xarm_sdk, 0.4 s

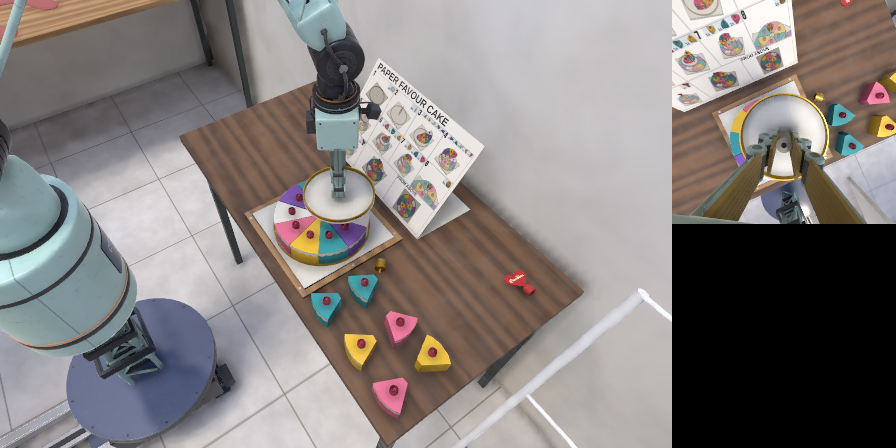R 650 -236 208, 1 -2 -100, -54 -84 1, 22. Base. Camera 265 -797 971, 33 49 -80, 83 -56 0
arm.set_servo_cartesian([650.3, -236.3, 207.8, 179.6, -1.3, -32.6])
arm.set_gripper_position(107)
base.move(0.0, 0.0, 0.0)

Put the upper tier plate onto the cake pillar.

arm.set_servo_cartesian([630.0, -190.2, 204.3, 180.1, 0.0, -32.6])
arm.set_gripper_position(0)
base.move(-0.1, 0.0, 0.0)
